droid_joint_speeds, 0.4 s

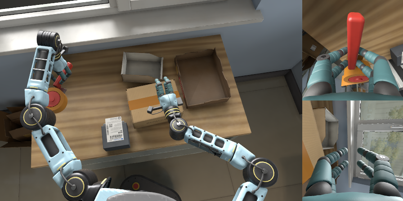R joints 93 17 -98 104 10 -48 90, 553 151 256, 76 61 -21, 17 13 98, 22, tips 18 -19 132, 19 19 131, -19 19 131, -19 -19 131. L joints 100 66 -93 49 -95 112 -108, 424 596 177, -28 -1 -96, 3 -100 1, 15, tips 19 15 130, 19 -16 130, -19 -17 130, -19 14 131. Torso joints 605. Base. Camera 148 24 1156, 33 14 -93, 40 -91 0

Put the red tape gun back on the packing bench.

[0.00, -0.01, 0.00, -0.01, 0.00, 0.00, 0.00, 0.81, 0.000, 0.000, 0.000, 0.000, 0.000, 0.000, 0.000, 0.000, 0.000, 0.000, 0.000, 0.000, -0.12, 0.01, -0.01, 0.02, 0.05, -0.12, 0.02, 0.99, 0.000, 0.000, 0.000, 0.000, 0.000, 0.000, 0.000, 0.000, 0.000, 0.000, 0.000, 0.000, 0.000, 0.000, 0.000, 0.000]
